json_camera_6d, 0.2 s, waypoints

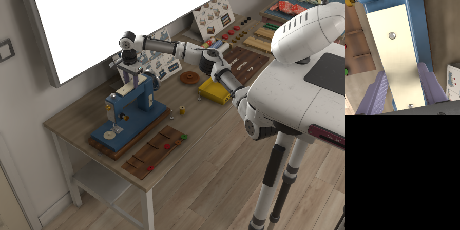R -191 -147 1668, -1 75 66, -80 -40 44, 44. Base. Camera 1266, 0 -75 -66
{"arm": {"position": [-0.191, -0.147, 1.668], "rotation": [-0.595, 0.531, -0.603, -0.803, -0.399, 0.442], "gripper": 0.044}, "base": [0.000, 0.000, 0.000]}

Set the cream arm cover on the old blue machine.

{"arm": {"position": [-0.191, -0.144, 1.671], "rotation": [-0.604, 0.529, -0.596, -0.797, -0.405, 0.448], "gripper": 0.039}, "base": [0.000, 0.000, 0.000]}
